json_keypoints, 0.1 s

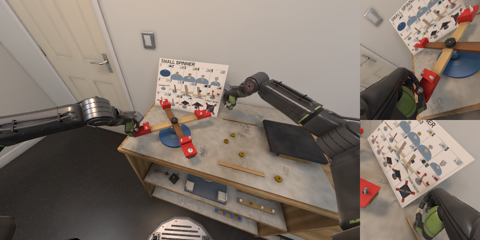R 656 -226 106, 0 1 -100, 97 25 0, 3, tips 18 32 107, 18 58 108, 7 43 69, -9 41 61, -21 40 55. L 449 220 111, 0 0 -100, -100 6 0, 5, tips 17 -32 106, 18 -59 108, 7 -43 69, -10 -41 61, -22 -40 55. Base. Head 3 44. Camera 106 5 517, 72 4 -69, 5 -100 0
{"right": {"points": [655.4, -226.6, 226.1, 644.2, -228.9, 106.1, 667.0, -223.0, 106.2], "thumb": [17.9, 32.1, 106.9], "index": [18.4, 57.9, 107.5], "middle": [6.7, 43.4, 68.6], "ring": [-9.5, 40.9, 61.2], "little": [-21.1, 39.7, 55.3]}, "left": {"points": [449.2, 220.3, 231.1, 436.4, 221.0, 111.2, 461.0, 219.6, 111.1], "thumb": [17.5, -31.8, 106.3], "index": [18.5, -59.4, 107.8], "middle": [6.5, -43.4, 68.6], "ring": [-9.6, -41.1, 61.3], "little": [-21.6, -40.3, 55.0]}, "base": [0.0, 0.0, 0.000], "head": [0.053, 0.760]}

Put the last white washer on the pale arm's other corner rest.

{"right": {"points": [655.3, -226.4, 226.1, 645.6, -228.4, 106.1, 665.7, -223.2, 106.2], "thumb": [18.1, 33.5, 105.9], "index": [18.9, 55.9, 106.8], "middle": [6.7, 43.4, 68.8], "ring": [-9.6, 41.1, 61.6], "little": [-20.9, 39.6, 55.6]}, "left": {"points": [449.1, 220.3, 230.6, 437.5, 220.9, 110.7, 459.6, 219.6, 110.6], "thumb": [17.3, -32.9, 105.4], "index": [19.0, -56.1, 106.3], "middle": [6.5, -43.4, 68.5], "ring": [-9.6, -41.2, 61.3], "little": [-21.4, -40.3, 54.9]}, "base": [0.0, 0.1, 0.000]}
